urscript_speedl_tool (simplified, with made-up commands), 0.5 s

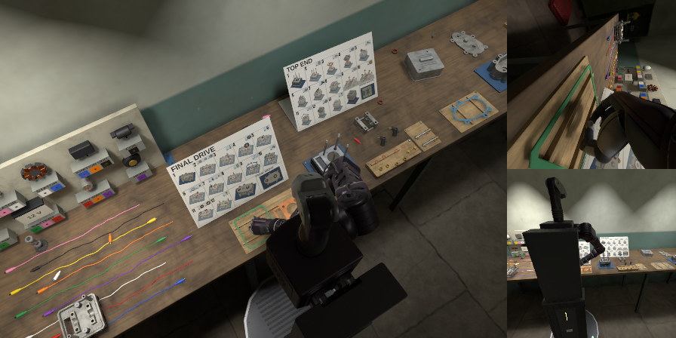R -56 1382 513, -20 72 66, -96 0 -29, 3, tips 14 27 90, 16 48 92, 5 38 54, -9 36 48, -18 35 44. Base. Camera 1407, -5 88 48, 100 5 0

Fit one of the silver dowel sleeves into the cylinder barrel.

speedl(in_tool([-0.118, -0.092, -0.002, 0.05, 0.56, 0.31]), a=5)
rq_move(255)
set_thumb([0.000, -0.006, 0.002])
set_index([-0.002, 0.005, 0.002])
set_middle([0.000, -0.002, 0.005])
set_ring([-0.001, -0.001, 0.002])
set_little([0.000, 0.000, 0.000])
set_base([0.000, 0.000, 0.000])
